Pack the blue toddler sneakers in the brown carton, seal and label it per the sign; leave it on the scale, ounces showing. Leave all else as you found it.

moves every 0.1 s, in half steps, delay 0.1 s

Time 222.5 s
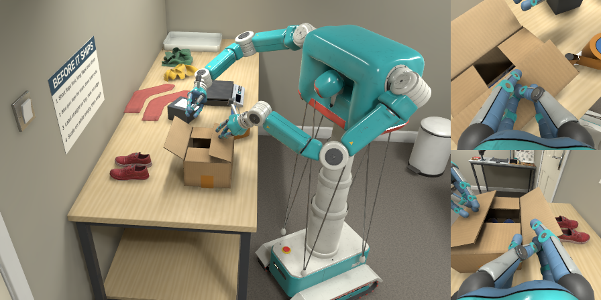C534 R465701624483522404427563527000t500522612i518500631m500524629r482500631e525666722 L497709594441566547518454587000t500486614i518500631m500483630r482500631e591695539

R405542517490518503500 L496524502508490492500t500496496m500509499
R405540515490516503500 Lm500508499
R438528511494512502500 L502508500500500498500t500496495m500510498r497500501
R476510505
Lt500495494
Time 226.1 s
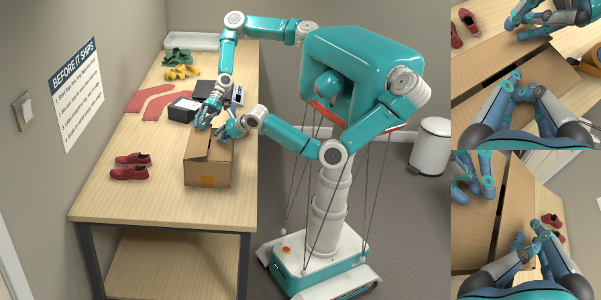C534 R478710607461551423411502546000t500522612i518500631m500524629r490500628e510638705 L496712594442567547507447584000t500484609i518500631m500481627r486500630e591696542

R504458498504500500500r492500502e497440482 L502450498t500495499m500504501r492500502e487484491
R502440498r491500502e504440494 L502438500t500497500r492500502e481478487
R500436498r490500502e508444502 L502434500t500496498m500505500r501500500e480476493
R500430500r492500502 L502428502t500497498m500501501r502500500e480474495
R500422500 L502420502m500499501
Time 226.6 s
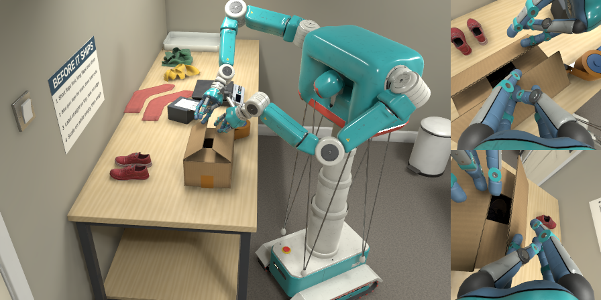C534 R478697607461553425411500546000t500522612i518500631m500524629r482500630e510624701 L496698594442567546507447585000t500481611i518500631m500479630r478500632e587692540

R502414500r498500501 L502414500m500499500
R502422500r503500500 L502422502m500499500
R500458500r504500499 L502458502
R500488500r504500499 Lt500498498r499500500
L500498500
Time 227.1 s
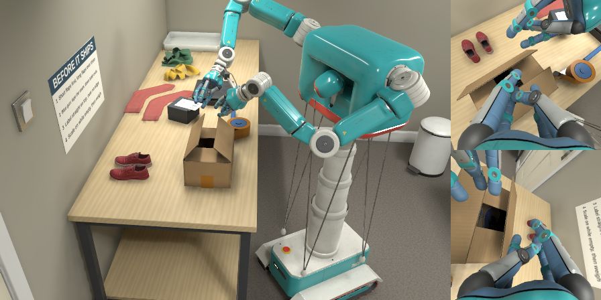C534 R478681607461553425411500546000t500522612i518500631m500524629r481500631e515609702 L496682594442567547507447585000t500480610i518500631m500475631r480500631e581684540

Lt500498498m500501500
Lm500502500r498500500
Lt500498498r498500500
R504496500 Lm500502500r498500500
hold
Lm500502501r497500501
